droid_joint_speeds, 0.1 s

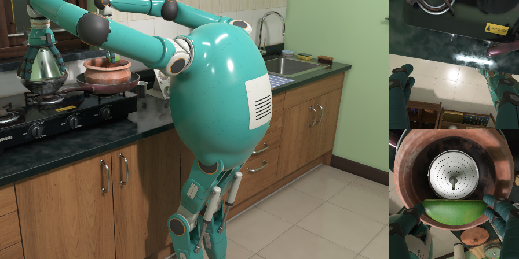R joints 118 14 -75 55 106 -102 105, 459 97 269, -7 -9 -99, 80 -60 0, 96, tips 0 -57 146, 12 55 147, -12 56 147. L joints 35 112 -13 96 -68 99 -79, 352 509 298, 0 0 -100, 0 -100 0, 126, tips 0 75 145, 12 -74 147, -12 -74 147. Torso joints 475. Base. Camera -912 1399 661, 54 -76 -36, -81 -59 3

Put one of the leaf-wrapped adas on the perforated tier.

[-0.26, 0.02, -0.07, 0.31, -0.15, 0.23, 0.17, 0.36, 0.000, 0.000, 0.000, 0.000, 0.000, 0.000, 0.000, 0.000, 0.000, -0.01, 0.03, -0.02, 0.01, 0.03, -0.03, -0.01, 0.00, 0.000, 0.000, 0.000, 0.000, 0.000, 0.000, 0.000, 0.000, 0.000, 0.000, 0.000, 0.000, 0.00]
